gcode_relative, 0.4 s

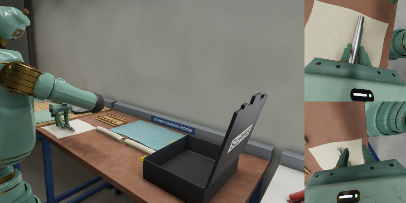R 323 27 87, -1 -1 -100, -100 0 1, 41. L 399 141 24, 0 -57 -82, -100 0 0, 26. Base. Camera -206 -1066 509, 75 62 -24, 65 -76 4

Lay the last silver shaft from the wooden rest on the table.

T2 G91 G1 X-0.6 Y0.2 Z-5.9 A0.0 B0.0 C0.0 S15.4
